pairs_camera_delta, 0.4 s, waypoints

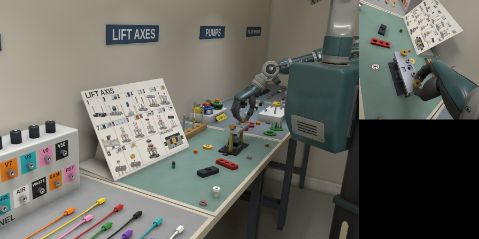R 263 -8 1482, -5 96 26, -98 1 -20, 19, tips 15 30 124, 24 64 125, 6 64 125, -10 43 56, -22 42 51. Base. Camera 504, 5 -96 -27

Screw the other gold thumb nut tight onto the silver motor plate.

position x=+0 y=-1 z=+0 rotation rx=+0.0 ry=-1.3 rz=-0.3 grip=+1 thumb thumb_x=+0 thumb_y=-1 thumb_z=+0 index index_x=+0 index_y=+1 index_z=+0 middle middle_x=+0 middle_y=+1 middle_z=+0 ring ring_x=+0 ring_y=-1 ring_z=+0 little little_x=+0 little_y=+0 little_z=+0 | base forward=+0 left=-1 turn_left=+0.0
